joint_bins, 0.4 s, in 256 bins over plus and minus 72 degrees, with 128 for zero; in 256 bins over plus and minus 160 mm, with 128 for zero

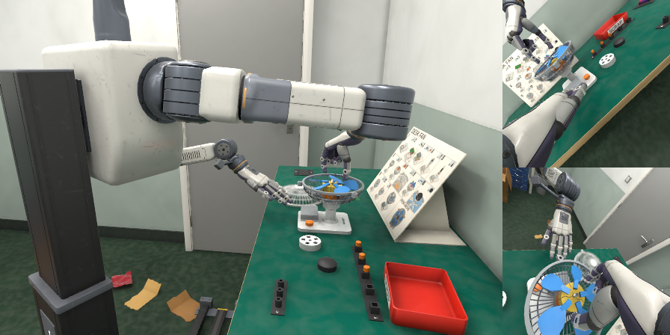R joints 80 56 -88 83 115 -60 -56, 580 -259 1043, -1 0 -100, 28 96 0, 46, tips 15 5 124, 15 88 125, 6 43 74, -10 40 66, -21 39 60. L joints 33 20 -54 99 48 -61 -15, 475 -43 907, 3 -8 -100, -37 93 -9, 29, tips 56 -104 74, 26 -141 100, 4 -153 102, -18 -145 97, -40 -122 85. Torso joints 811. Base. Camera -334 -716 1356, 72 63 -29, 65 -76 -1

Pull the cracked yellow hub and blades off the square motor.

130 127 124 127 129 130 128 122 128 128 128 128 128 128 128 128 128 128 128 128 128 128 128 128 128 128 128 128 128 128 77 128 128 128 128 128 128 128 128 128 128 128 128 128 128 128 128 128 128 128
